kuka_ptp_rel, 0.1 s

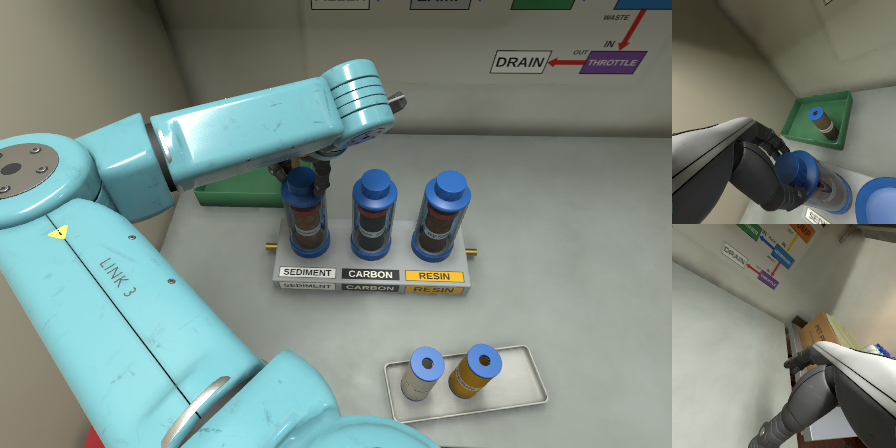R joints 96 37 -89 124 54 -89 87, 460 -105 258, 0 0 -100, 100 0 0, 96, tips 15 -12 123, 21 106 124, 4 106 125. L joints 74 86 -75 117 52 -101 114, 380 524 216, 0 0 -100, -9 -100 0, 49, tips 15 -15 124, 21 -80 125, 4 -78 125. Torso joints 348. Base. Camera 70 256 671, 48 32 -82, 53 -85 -2

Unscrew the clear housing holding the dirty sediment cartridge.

L: PTP_REL {A1 -0.12, A2 0.36, A3 0.03, A4 0.32, A5 -0.19, A6 0.65, A7 -0.75}
L: GRIP(50.9)
